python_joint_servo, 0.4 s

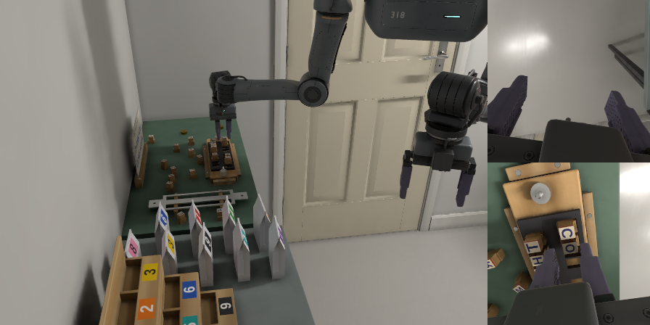R joints -4 3 85 90 58 -95 13, -16 -625 74, 0 0 -100, -42 91 0, 28. L joints 34 -14 -17 78 -3 -115 25, 565 29 291, 0 0 -100, 0 -100 0, 94. Torso joints 670. Base. Camera 1365 -96 773, -83 -27 -48, -30 95 -2
right.servo_j([-0.064, 0.053, 1.476, 1.565, 1.010, -1.650, 0.219])
right.gripper.move(0.028)
left.servo_j([0.596, -0.240, -0.295, 1.362, -0.060, -1.999, 0.432])
left.gripper.move(0.094)
torso.move(0.670)
base.move(0.000, 0.000, 0.000)

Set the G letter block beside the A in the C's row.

right.servo_j([-0.035, 0.168, 1.394, 1.459, 0.889, -1.649, 0.143])
